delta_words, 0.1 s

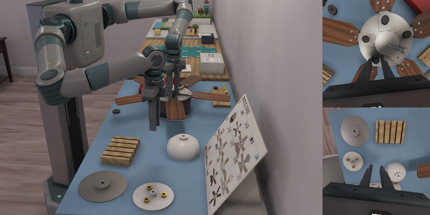R -31 574 1057, 0 100 0, 31 0 95, 28. L 52 633 1501, 0 100 0, 75 0 66, 33. Base. Camera 771, -1 43 90, 100 1 0

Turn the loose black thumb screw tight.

R right 0 tipaway 0 L right 0 ccw 36 B500500500
